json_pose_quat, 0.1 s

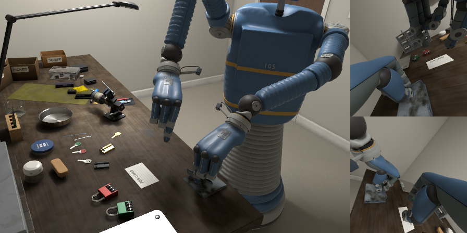R 836 -378 155, 27 -3 -96, 94 21 26, 25, tips 26 39 198, 28 110 200, 11 70 120, -19 65 106. L 917 -230 40, 18 -16 -97, -86 45 -23, 0, tips 26 -56 198, 31 -80 199, 11 -72 101, -18 -69 90. Camera 1769 -156 763, -85 -18 -49, -23 97 6
{"right": {"position": [0.836, -0.378, 0.155], "rotation": [0.118, 0.624, 0.769, 0.075], "gripper": 0.025, "thumb": [0.026, 0.039, 0.198], "index": [0.028, 0.110, 0.200], "middle": [0.011, 0.070, 0.120], "ring": [-0.019, 0.065, 0.106]}, "left": {"position": [0.917, -0.230, 0.040], "rotation": [0.038, -0.513, 0.850, -0.115], "gripper": 0.000, "thumb": [0.026, -0.056, 0.198], "index": [0.031, -0.080, 0.199], "middle": [0.011, -0.072, 0.101], "ring": [-0.018, -0.069, 0.090]}}

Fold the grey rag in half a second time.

{"right": {"position": [0.831, -0.384, 0.158], "rotation": [0.113, 0.628, 0.767, 0.066], "gripper": 0.019, "thumb": [0.026, 0.046, 0.198], "index": [0.028, 0.104, 0.200], "middle": [0.011, 0.070, 0.119]}, "left": {"rotation": [0.042, -0.512, 0.849, -0.122], "thumb": [0.029, -0.087, 0.187], "index": [0.036, -0.052, 0.187], "middle": [0.011, -0.072, 0.102], "ring": [-0.018, -0.069, 0.091]}}
